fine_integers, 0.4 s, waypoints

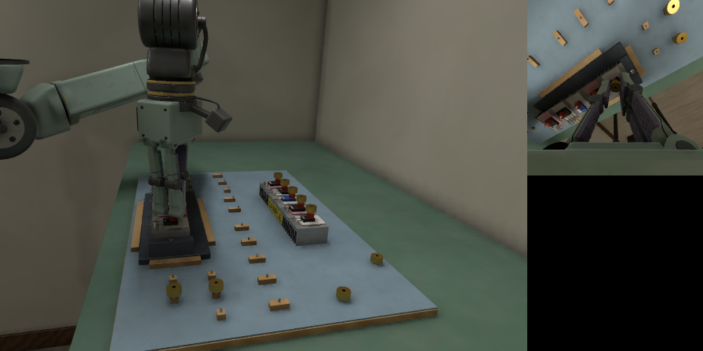R 421 -302 90, 0 0 -100, -82 -57 0, 15. Base. Camera 214 -783 292, 58 76 -29, 80 -60 5
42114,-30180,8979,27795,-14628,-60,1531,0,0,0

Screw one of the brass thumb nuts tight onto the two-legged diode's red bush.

42051,-30150,8828,19123,-24900,-57,981,-56,15,0
